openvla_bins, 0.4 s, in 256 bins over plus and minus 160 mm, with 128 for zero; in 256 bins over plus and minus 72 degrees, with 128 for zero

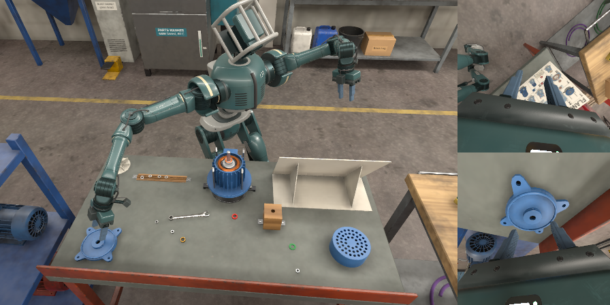R -495 297 1132, -31 83 46, 62 54 -57, 66. L 526 -249 1329, 21 82 53, 54 35 -76, 45. Base. Camera 1839, -1 -72 -69

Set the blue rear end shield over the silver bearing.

114 149 136 126 126 130 154 128 128 128 128 128 128 104 128 128 128
